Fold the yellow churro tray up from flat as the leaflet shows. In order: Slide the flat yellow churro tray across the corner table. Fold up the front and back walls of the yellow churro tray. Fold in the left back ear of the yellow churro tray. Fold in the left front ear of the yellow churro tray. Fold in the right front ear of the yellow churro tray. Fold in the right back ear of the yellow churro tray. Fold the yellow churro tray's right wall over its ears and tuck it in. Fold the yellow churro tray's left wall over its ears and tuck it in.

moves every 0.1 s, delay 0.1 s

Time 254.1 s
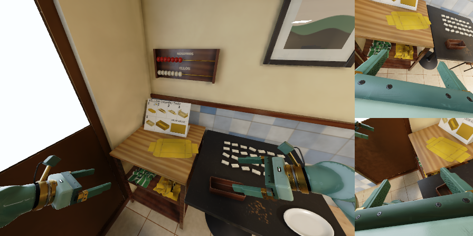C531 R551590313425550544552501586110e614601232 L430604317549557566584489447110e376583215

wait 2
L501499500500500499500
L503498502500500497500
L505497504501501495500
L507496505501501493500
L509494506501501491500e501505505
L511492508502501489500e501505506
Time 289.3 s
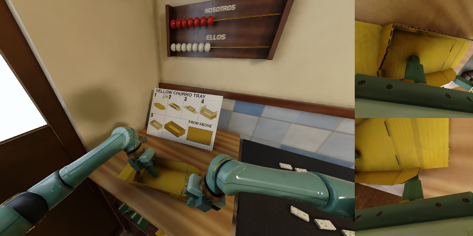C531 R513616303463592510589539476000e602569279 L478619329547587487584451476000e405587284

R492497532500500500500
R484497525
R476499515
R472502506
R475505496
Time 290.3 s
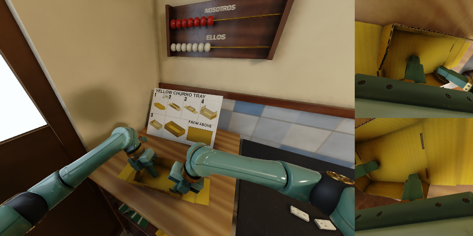C531 R499617314463592510589539476000e588570286 L478619329547587487584451476000e405587284

R514475534
R516464525
R524467524
R532478528
R535495531
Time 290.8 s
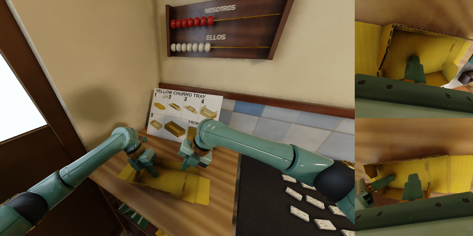C531 R509604330463592510589539476000e590562288 L478619329547587487584451476000e405587284

R533510531
R523529520
R513539504
R505531483
R499513467
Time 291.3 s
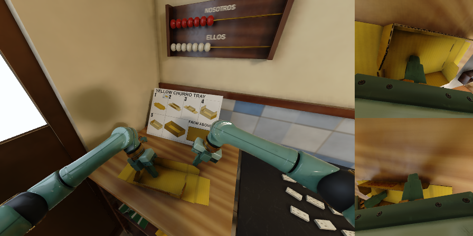C531 R521614339463592510589539476000e594566285 L478619329547587487584451476000e405587284

R490503462
R482500466
R476498476
R473497486
R472499499
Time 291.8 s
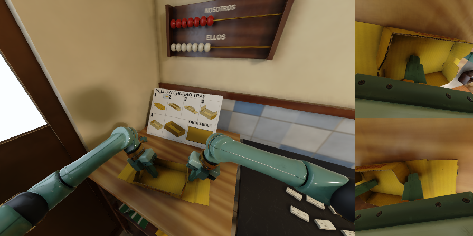C531 R513615323463592511589539476000e598569282 L478619329547587487584451476000e405587284

R474503509
R481505515
R488505517
R495503513
R498501502
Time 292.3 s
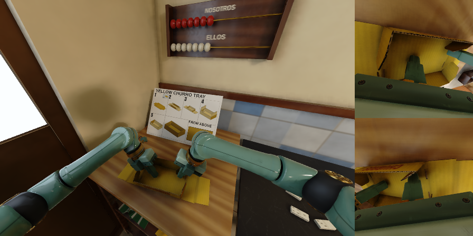C531 R503617329463592510589539476000e587570287 L478619329547587487584451476000e405587284

R495496480
R491489464 L499502499
R496473469499497496500 L499496499
R506460484498495493540 L499489499500499501500
R524464489498493490540 L500485500498493502500
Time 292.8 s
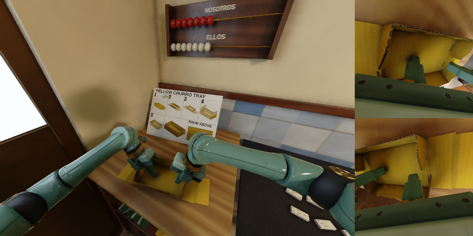C531 R502610318466593509591536478000e588567287 L478618329547587487584451476000e405587284

R541480487497492489531 L500486500495486504500
R550496486497492489500 L500487499494482504500e497492503
R552508487497492488500 L499488500494482504500
R551516488496492488500 L498489500494482505500
R550522489496492488500 L497489500494482505500
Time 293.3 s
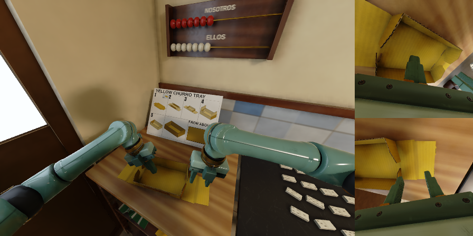C531 R523605312483599502598517489046e598555285 L478611329544589491590456504000e403582286

R548527491497492488500 L497488500495482505500
R543530492497493488500 L497488500495482505500
R526524496498496492500 L495489500494482504500
R510517499 L494491500494482504500
R501510499 L492493501494482505500
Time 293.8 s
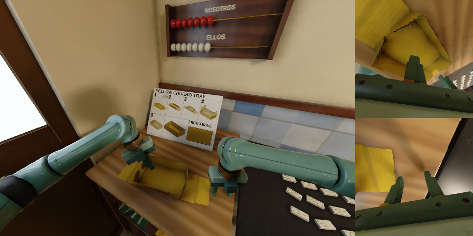C531 R542618309500600496600500499046e607558279 L476606329538592495586466538000e401575288

R500506499 L490495502494482505500
L489498502494482505500
L489499503494482504540
L490499503494482504540
L489499503494482505540
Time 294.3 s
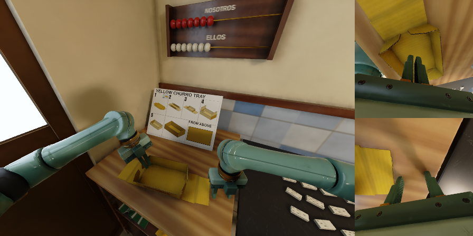C531 R543620309500600497600500499046e607560279 L471604331532595497571479567021e398570289

L489500503494483505540
L489500504494483505539
L490499504494482505500
L490499503494482505500
L489499503495482505500
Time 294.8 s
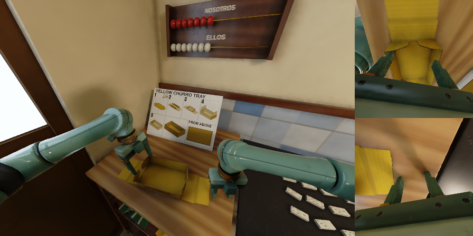C531 R543620309500600497600500499045e607560279 L465604333524597495547493588084e397565290

L490500503495484504500
L494500502497489503500
hold
L500499500
hold
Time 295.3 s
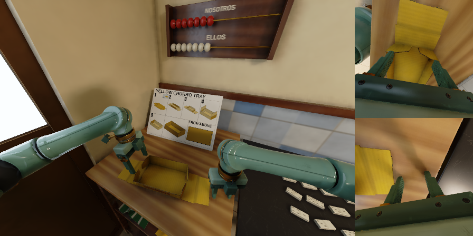C531 R543620309500600497600500499045e607560279 L462604334520598494529500596084e396561291

L500500500
L501506499
L502512498500499500500
L502512498
L501509499500499500480
R498502499500501500500 L500506500
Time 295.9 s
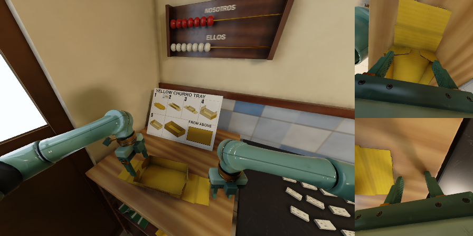C531 R543620309500600497600500499045e607560279 L462608333520598494528500596084e396563290

R495501500500502500500 L500505500
R492501501499502500500 L500505499
R491501502501501500500 L500505499
R494500502508501499500 L500505499499501500500
R497499501515500499500
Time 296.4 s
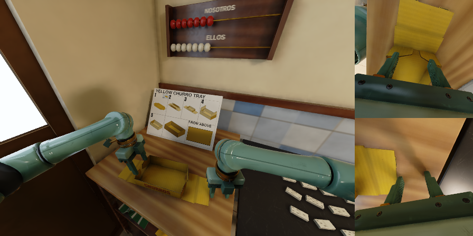C531 R540620310500600497600500497045e605560280 L462609333520598495527499596063e396564290

R498498501518500500500
R498498501519500500500
R498497501519500500500
R498495500518501500500
R496491499514507499500
